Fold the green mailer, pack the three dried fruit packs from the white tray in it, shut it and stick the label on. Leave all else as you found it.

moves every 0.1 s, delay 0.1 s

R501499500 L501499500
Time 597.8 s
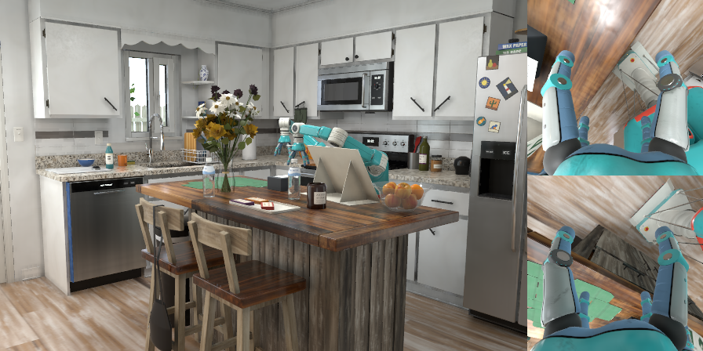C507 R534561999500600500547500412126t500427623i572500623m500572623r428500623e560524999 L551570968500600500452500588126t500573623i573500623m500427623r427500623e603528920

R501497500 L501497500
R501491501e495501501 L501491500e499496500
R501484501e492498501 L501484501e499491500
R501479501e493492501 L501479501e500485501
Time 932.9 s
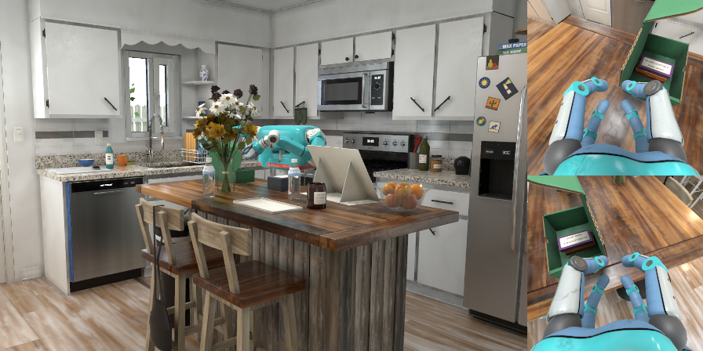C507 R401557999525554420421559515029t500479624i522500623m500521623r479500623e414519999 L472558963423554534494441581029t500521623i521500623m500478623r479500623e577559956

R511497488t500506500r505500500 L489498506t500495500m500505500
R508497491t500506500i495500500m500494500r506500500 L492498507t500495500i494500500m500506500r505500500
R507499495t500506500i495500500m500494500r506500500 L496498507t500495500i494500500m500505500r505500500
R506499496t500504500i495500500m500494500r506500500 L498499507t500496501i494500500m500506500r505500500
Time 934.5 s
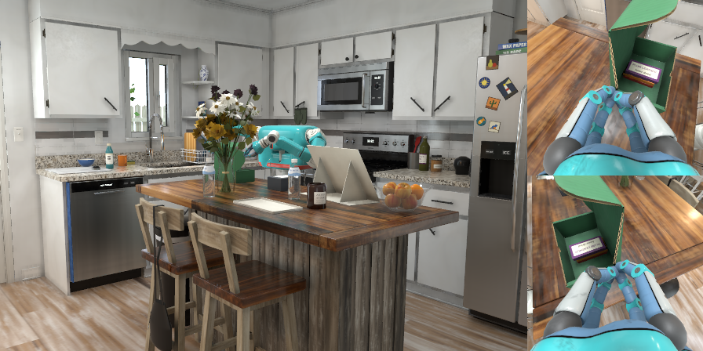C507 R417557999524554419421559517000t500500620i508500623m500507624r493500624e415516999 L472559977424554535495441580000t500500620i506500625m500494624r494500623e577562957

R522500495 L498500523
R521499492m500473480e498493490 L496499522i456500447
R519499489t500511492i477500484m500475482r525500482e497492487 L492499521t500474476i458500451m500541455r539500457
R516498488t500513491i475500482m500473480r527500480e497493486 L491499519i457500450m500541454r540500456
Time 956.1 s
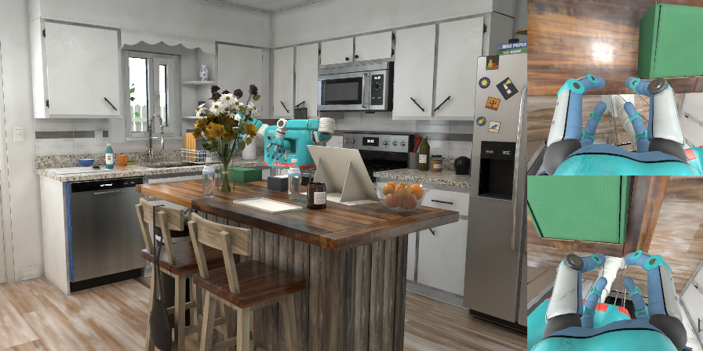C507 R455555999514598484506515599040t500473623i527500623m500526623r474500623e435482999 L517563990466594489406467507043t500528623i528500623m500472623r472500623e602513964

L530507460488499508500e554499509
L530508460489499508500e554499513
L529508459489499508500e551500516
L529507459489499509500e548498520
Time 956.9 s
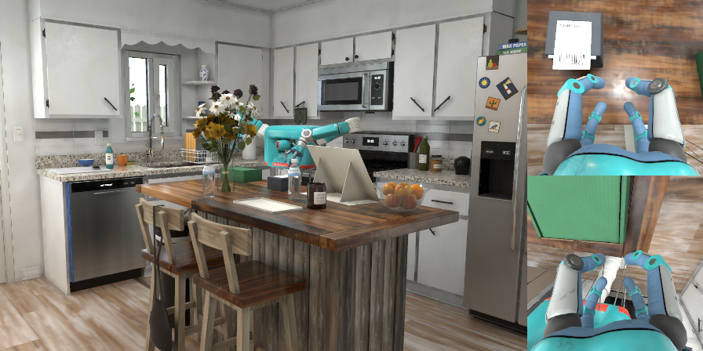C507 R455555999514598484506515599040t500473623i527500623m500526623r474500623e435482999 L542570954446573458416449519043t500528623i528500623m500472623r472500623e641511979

L529507458489498509500
L521505472492499506500
L509502489
hold
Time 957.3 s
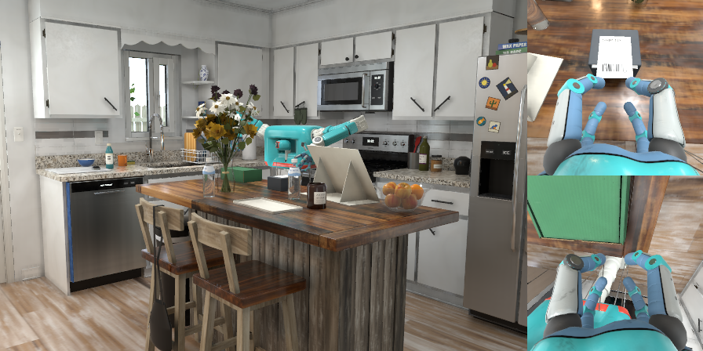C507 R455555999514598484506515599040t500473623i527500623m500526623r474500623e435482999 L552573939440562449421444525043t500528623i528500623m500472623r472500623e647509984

hold
hold
hold
hold
L500498500
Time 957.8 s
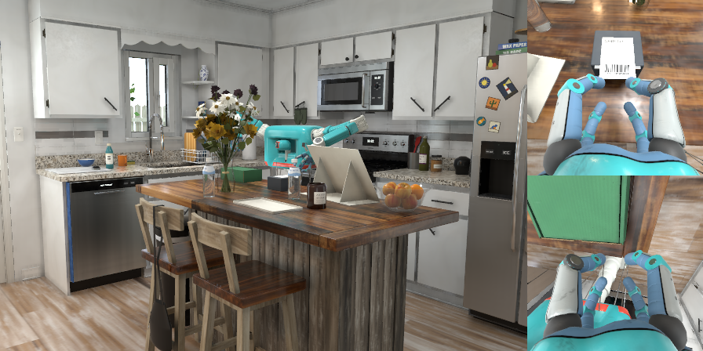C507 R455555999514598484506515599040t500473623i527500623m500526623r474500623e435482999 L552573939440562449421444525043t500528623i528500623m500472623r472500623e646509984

hold
hold
L491505494500501500500
L482512488
L478516485
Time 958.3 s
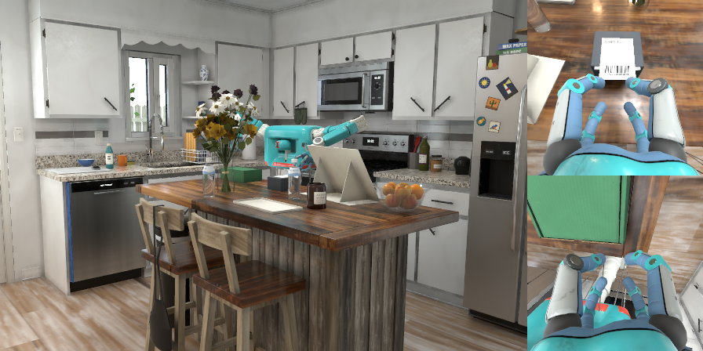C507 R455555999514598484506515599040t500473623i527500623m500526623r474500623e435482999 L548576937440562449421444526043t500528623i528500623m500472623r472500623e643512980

L479515487
L486514492
L493513495
L495509496
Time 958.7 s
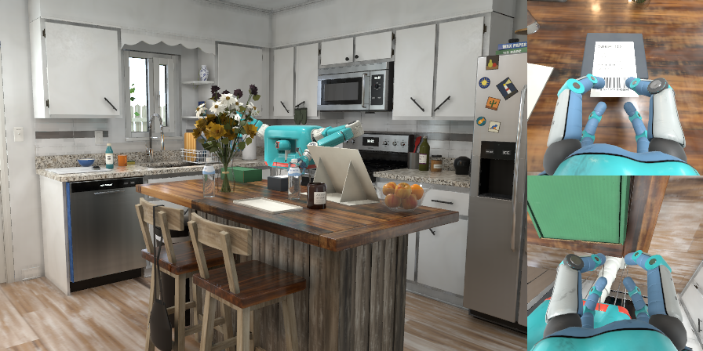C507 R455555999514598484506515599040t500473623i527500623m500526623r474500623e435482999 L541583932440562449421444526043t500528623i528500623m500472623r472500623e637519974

L494504495
L493500494
L493499495500501500500
L496498497
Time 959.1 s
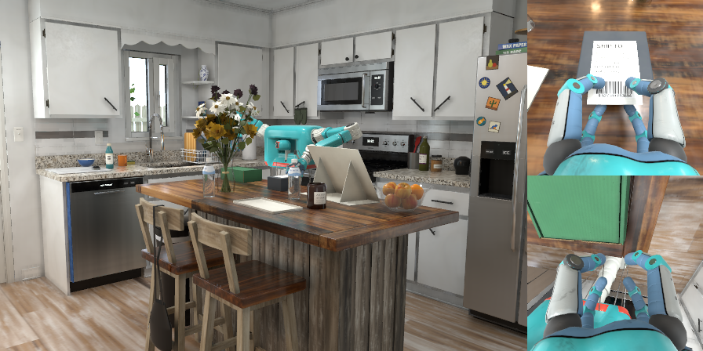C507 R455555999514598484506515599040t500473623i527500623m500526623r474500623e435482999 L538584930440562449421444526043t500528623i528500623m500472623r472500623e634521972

hold
hold
hold
L501499501t500494500i495500500m500505500r505500500
hold
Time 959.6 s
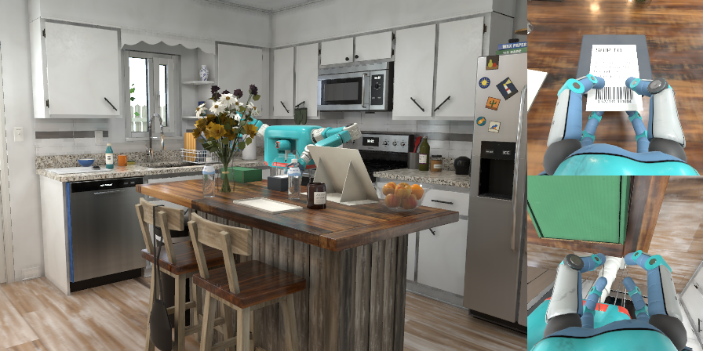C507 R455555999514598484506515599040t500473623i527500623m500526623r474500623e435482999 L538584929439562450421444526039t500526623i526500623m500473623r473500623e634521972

L501499501i495500500m500505500r505500500
L502499502t500494500i495500500m500506500r505500500
Lt500495500i495500500m500506500r505500500
L502498501t500494500i495500500m500506500r505500500
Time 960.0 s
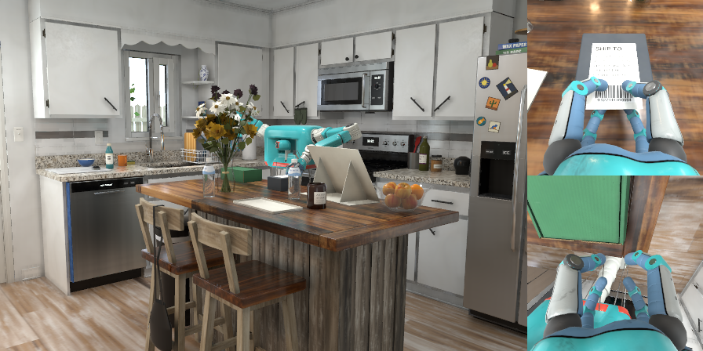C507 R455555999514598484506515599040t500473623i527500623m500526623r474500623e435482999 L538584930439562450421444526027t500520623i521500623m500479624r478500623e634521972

Lt500494500i495500500m500506500r505500500
L502499501t500494500i495500500m500506500r505500500
L502499502t500494500i495500500m500506500r506500500
Lt500494500i494500500m500506500r506500500
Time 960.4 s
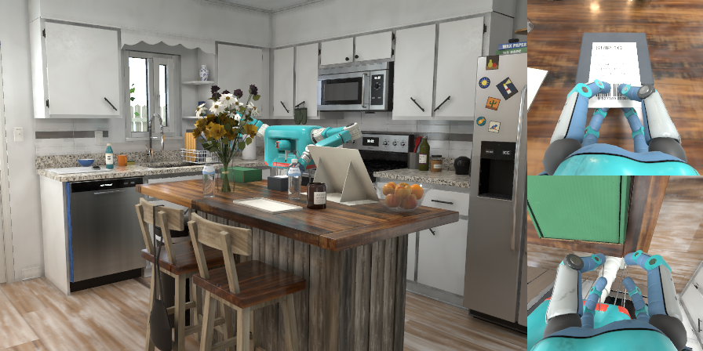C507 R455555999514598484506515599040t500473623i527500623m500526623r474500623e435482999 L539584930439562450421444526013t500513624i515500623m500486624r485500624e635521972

Lt500500499i494500500m500506500r506500500
L502499501t500501499i496500499m500506499r506500499
Li500500499m500503499r506500499
L502500501m500501499
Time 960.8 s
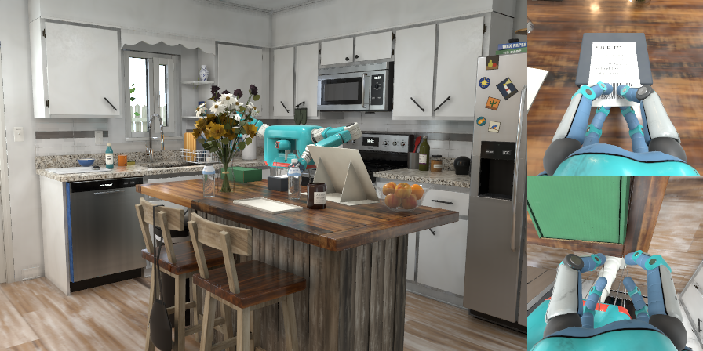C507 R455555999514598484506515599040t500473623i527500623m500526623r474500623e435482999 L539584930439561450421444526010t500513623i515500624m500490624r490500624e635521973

L502500502t500495498i490500495m500509495r508500496
Lt500489495i481500491m500516491r514500491
L503499501t500486493i476500487m500521487r519500487
Lm500519488
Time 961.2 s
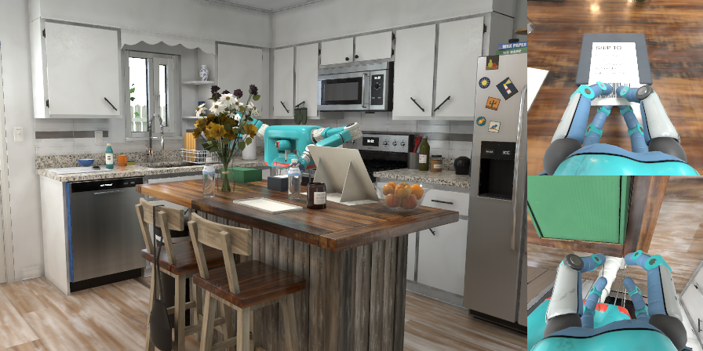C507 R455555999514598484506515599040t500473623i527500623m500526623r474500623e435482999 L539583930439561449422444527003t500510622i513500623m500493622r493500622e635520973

Lr516500489
hold
hold
L503499502
L503495503
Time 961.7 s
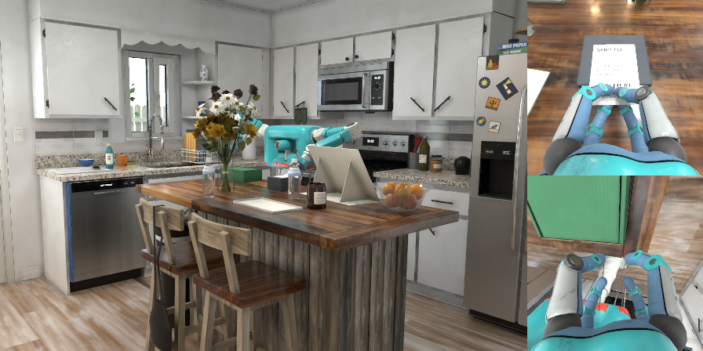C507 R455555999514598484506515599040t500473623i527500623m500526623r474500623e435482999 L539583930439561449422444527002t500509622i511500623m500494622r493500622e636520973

L504491503
L504486504
L504480504t500493495i485500491
L503477503t500497498i490500494m500511493r510500494
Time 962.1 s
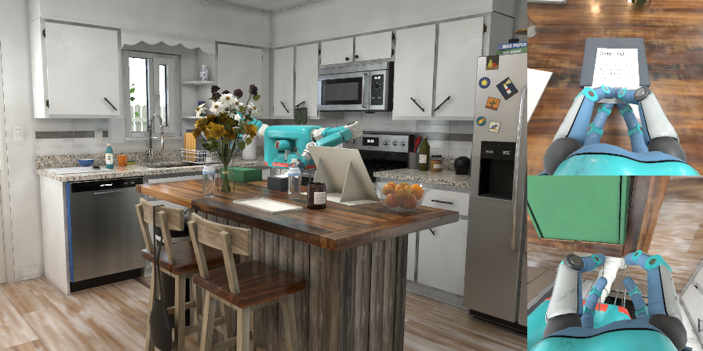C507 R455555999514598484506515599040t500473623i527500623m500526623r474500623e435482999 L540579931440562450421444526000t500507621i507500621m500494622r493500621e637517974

L503474503500500500500
L503470504
L503468508m500512492
L499469513500500499500
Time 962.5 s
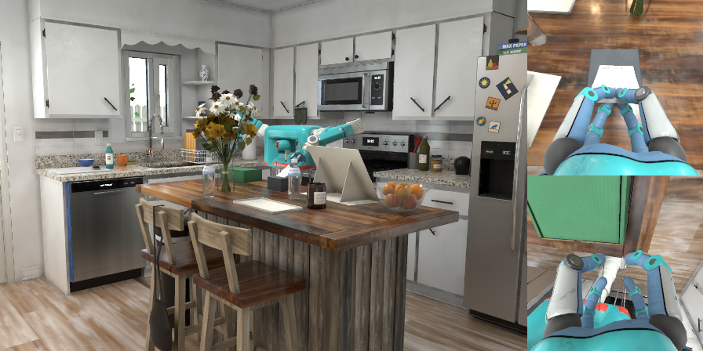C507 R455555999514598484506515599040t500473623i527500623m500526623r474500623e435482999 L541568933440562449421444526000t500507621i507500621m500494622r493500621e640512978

L491477522501499498500
L482486532502499498500e488496493
L478492538503499498500
L477493539503499497500
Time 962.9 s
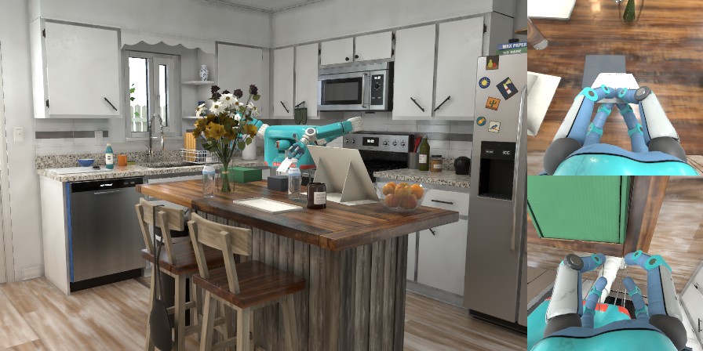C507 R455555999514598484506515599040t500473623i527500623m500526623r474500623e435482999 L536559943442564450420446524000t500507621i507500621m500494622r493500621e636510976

L477495539503499497500
L476495538503499497500
L476495538502499497500
L477495539502499497500
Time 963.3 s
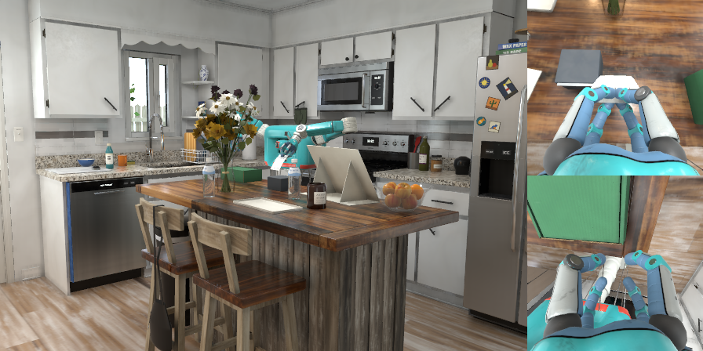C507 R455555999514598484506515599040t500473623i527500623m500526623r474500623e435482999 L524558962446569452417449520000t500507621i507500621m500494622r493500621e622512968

L477494539503499497500i490499494
L477494539503499497500i490499494e450497491
L477495539503499497500i490498494e448495495
L477495539502499497500i490498494
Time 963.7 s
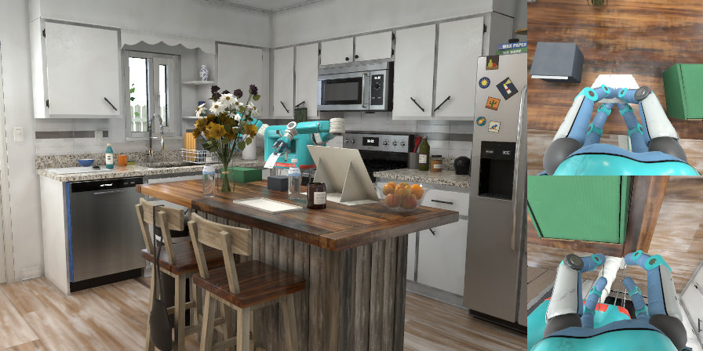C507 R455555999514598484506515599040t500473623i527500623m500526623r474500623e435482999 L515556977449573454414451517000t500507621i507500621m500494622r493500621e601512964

L477495538502499497500i490498494
L477494538503499497500i490498494
L477494539503498497500t500497499i489498494
L477494539503499497500i489498494
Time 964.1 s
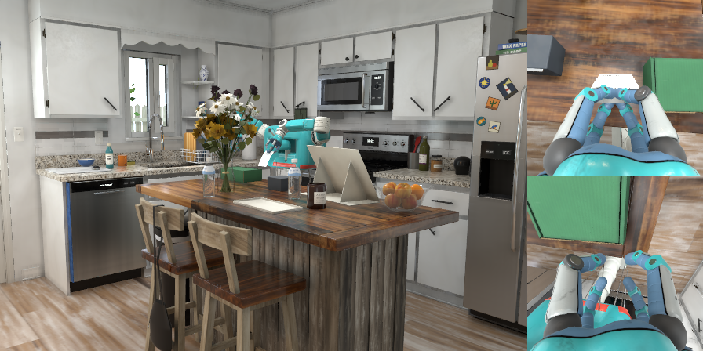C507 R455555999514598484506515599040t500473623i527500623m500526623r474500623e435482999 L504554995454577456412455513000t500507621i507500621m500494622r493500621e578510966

L476495539502499497500i489498494e452491518
L477495539502499498500t500497498i489498493m499513492
L477495539503499498500i489498493m499513492
L479495536503499497500i489498493m499513492
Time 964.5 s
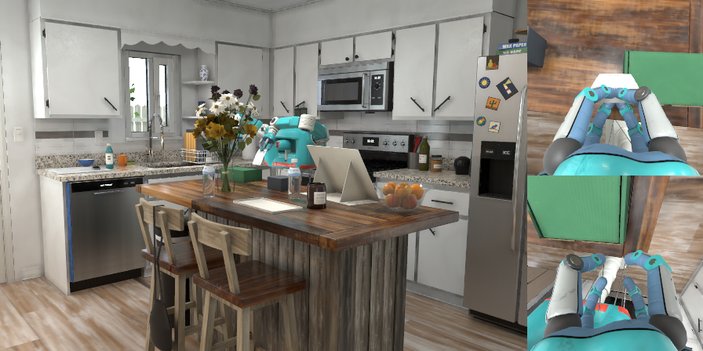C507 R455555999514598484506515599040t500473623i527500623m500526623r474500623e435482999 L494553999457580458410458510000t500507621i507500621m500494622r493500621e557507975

L487496523i489498493m499513492
Li489497493m499513492
Li489497494
Li489497494
